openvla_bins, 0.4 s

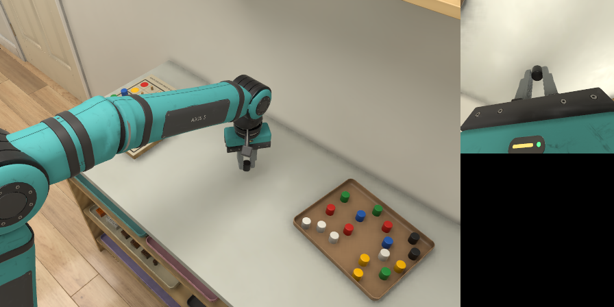R 44 26 1081, 1 69 73, -98 13 -11, 20. Camera 886, 0 -69 -73

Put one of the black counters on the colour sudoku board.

62 96 158 128 126 127 27
